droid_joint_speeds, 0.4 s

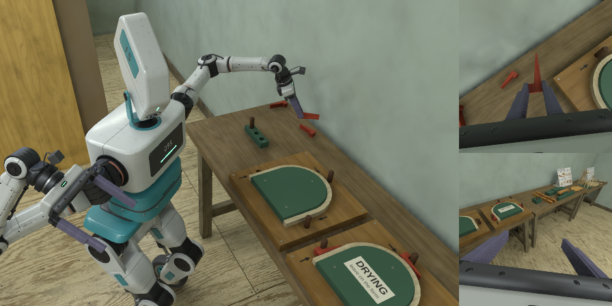R joints 113 125 -36 135 -54 89 22, 242 -387 403, 86 11 -50, 8 -99 -8, 128. L joints 66 100 -54 95 -94 75 20, 428 629 190, 44 18 -88, 37 -93 0, 30. Torso joints 303. Base. Camera 744 -891 1157, -31 72 -62, 91 41 3

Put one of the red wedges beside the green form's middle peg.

[0.00, 0.00, 0.00, 0.00, 0.00, 0.00, 0.00, 0.00, 0.07, -0.51, 0.19, -0.59, 0.07, 0.17, -0.94, 1.00, 0.000, 0.000, 0.000, 0.000]
